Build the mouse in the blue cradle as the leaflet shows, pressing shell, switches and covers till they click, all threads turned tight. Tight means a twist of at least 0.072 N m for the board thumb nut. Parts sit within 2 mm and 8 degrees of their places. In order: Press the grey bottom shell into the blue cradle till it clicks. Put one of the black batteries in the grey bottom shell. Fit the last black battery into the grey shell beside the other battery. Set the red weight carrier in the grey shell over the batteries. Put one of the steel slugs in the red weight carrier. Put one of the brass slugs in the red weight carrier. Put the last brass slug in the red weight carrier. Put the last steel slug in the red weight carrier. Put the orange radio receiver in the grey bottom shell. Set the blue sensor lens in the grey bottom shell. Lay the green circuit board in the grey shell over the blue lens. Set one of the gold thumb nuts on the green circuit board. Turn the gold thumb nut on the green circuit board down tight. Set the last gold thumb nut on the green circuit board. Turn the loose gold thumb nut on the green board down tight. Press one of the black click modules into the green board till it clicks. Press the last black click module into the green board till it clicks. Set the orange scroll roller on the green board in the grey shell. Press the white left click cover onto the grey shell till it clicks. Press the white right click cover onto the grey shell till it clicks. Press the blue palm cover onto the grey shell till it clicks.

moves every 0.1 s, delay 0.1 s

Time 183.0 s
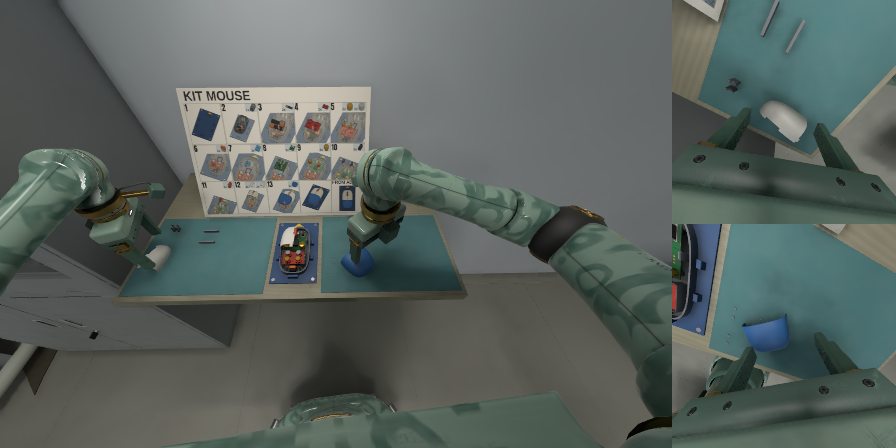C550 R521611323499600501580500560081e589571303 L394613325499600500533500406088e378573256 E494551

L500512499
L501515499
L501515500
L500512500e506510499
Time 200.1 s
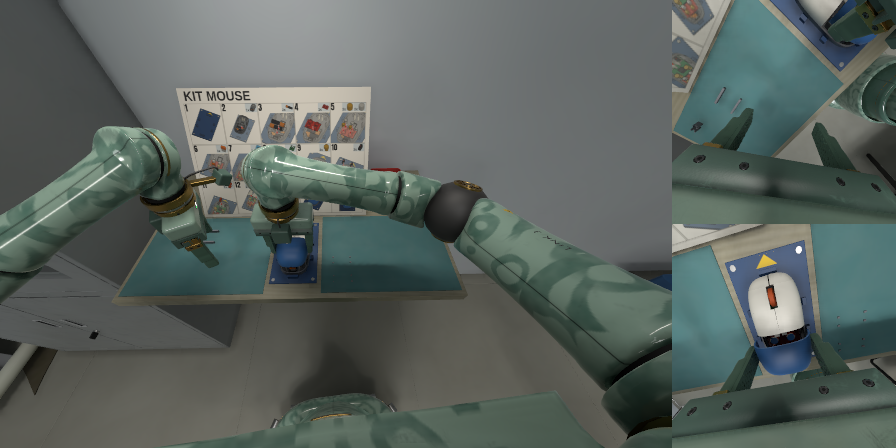C550 R476610323499600500600501501071e547564310 L435601318499600501545501411083e384566271 E494551

R500502500
R500505499501500500500
R500508499
R500509499
R500507500
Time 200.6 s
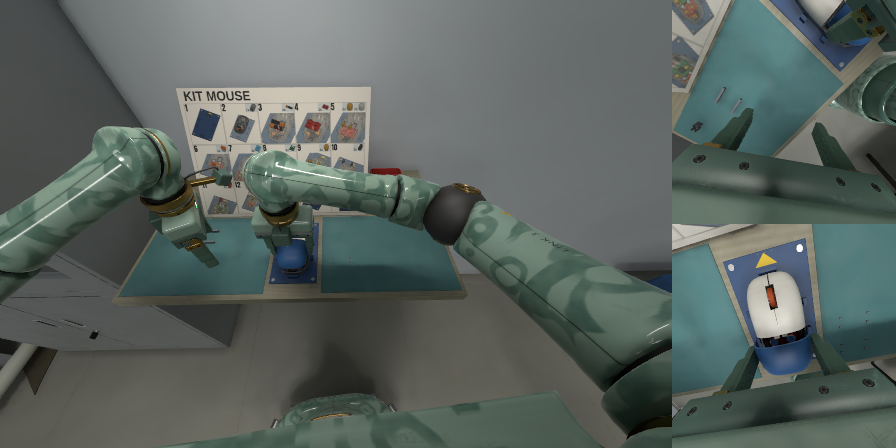C550 R476613322499600500600501501071e547567309 L435601318499600501545501411083e384566271 E494551

R500504501
R500503501
R500503501500500500490
R500505500
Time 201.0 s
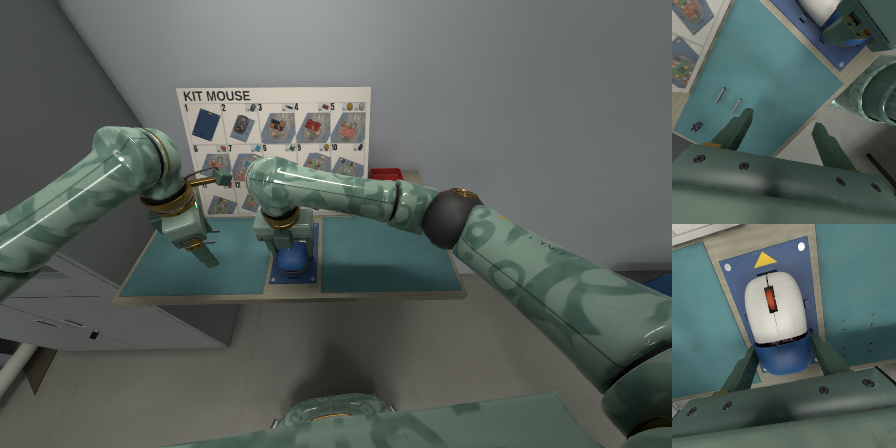C550 R475615323499600500600501501071e547568309 L435601318499600501545501411083e384566271 E494551

R500506500
R500505500
R500503500501500500500
hold
